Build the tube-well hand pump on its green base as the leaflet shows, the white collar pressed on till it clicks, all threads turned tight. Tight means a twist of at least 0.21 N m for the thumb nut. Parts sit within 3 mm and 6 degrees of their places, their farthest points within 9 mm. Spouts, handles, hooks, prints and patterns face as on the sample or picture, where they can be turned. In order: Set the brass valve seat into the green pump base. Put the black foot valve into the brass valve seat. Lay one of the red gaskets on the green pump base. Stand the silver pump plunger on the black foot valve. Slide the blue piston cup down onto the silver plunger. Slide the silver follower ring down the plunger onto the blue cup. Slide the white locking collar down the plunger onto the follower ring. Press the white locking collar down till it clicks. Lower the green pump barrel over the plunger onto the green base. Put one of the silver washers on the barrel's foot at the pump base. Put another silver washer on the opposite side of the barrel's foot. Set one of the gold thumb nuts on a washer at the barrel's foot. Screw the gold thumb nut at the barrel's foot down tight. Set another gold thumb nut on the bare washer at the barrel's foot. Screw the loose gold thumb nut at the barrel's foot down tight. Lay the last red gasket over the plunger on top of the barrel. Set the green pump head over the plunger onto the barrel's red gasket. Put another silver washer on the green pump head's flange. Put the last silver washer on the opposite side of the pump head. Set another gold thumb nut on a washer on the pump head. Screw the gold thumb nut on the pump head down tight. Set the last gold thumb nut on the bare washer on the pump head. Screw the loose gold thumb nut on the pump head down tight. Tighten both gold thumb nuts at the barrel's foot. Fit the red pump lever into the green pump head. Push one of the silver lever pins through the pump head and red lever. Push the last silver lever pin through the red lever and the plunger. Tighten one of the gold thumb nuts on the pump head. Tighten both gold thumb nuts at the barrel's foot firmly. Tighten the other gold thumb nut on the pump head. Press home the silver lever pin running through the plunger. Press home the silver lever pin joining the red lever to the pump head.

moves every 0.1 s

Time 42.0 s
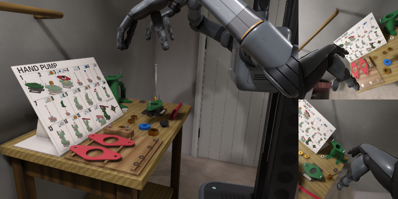C515 R509494525500600500402500522096t517487622i529606624m506607625r482607621e570473600 L495502409500600501598500479096t517513622i529394623m506393625r482393621e577513369

hold
R500498500 L500498500
R500493500e500493500 L500493500e500493500
R500486500e500486500 L500486500e500486500
R501480500e500480500 L501480500e500480500
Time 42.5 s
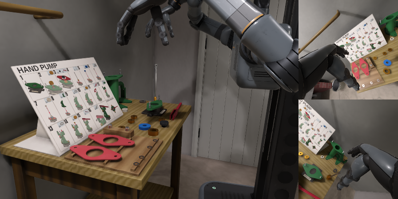C515 R509491525500600500402500522096t517487622i529606624m506607625r482607621e570470600 L495499409500600501598500479096t517513622i529394623m506393625r482393621e577510369

R501475500e500478500 L501475500e499477500
R500474500e500477499 L500474500e499475500
R500477500e500479500 L500478500e499478500
R500480500e500480500 L500480500e500480500
R500481500e500481501 L500481500e500481500
